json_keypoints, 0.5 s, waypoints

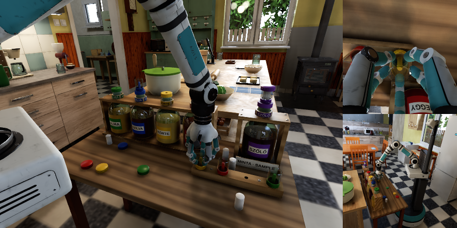R 583 -71 71, 0 0 -100, 46 89 0, 35, tips 0 -26 147, 24 -8 147, 15 20 147, -16 21 147, -24 -8 147. Base. Camera 117 -390 491, 65 65 -40, 69 -72 -3
{"arm": {"points": [583.2, -71.4, 190.8, 570.4, -95.6, 70.7, 596.2, -46.5, 70.9], "thumb": [0.0, -26.0, 147.0], "index": [24.4, -8.1, 147.0], "middle": [14.8, 20.3, 147.4], "ring": [-15.5, 20.8, 147.0], "little": [-24.1, -8.1, 147.1]}, "base": [0.0, 0.0, 0.000]}

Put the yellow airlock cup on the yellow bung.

{"arm": {"points": [585.3, -64.1, 237.3, 577.2, -79.3, 117.2, 593.6, -48.1, 117.3], "thumb": [0.0, 13.2, 119.4], "index": [-21.4, 6.6, 104.9], "middle": [-14.8, -20.4, 101.9], "ring": [13.6, -19.0, 104.2], "little": [21.9, 7.4, 104.5]}, "base": [0.0, -0.1, 0.000]}
